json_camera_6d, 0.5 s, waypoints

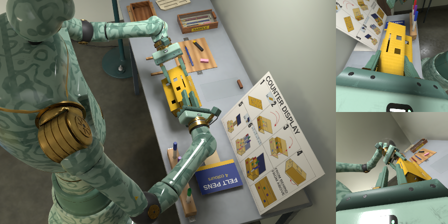R 71 -62 1284, -22 -80 55, 85 12 51, 22. L 37 -137 1417, 40 91 2, -90 40 16, 59. Base. Camera 1268, 0 -57 -82
{"right": {"position": [0.071, -0.062, 1.284], "rotation": [0.472, -0.584, -0.661, 0.854, 0.115, 0.508], "gripper": 0.022}, "left": {"position": [0.037, -0.137, 1.417], "rotation": [-0.135, 0.085, -0.987, -0.905, 0.395, 0.158], "gripper": 0.059}, "base": [0.000, 0.000, 0.000]}

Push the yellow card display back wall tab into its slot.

{"right": {"position": [0.072, -0.062, 1.284], "rotation": [0.478, -0.580, -0.660, 0.849, 0.113, 0.516], "gripper": 0.022}, "left": {"position": [0.067, -0.079, 1.474], "rotation": [0.157, 0.010, -0.988, -0.964, 0.219, -0.151], "gripper": 0.050}, "base": [0.000, 0.000, 0.001]}
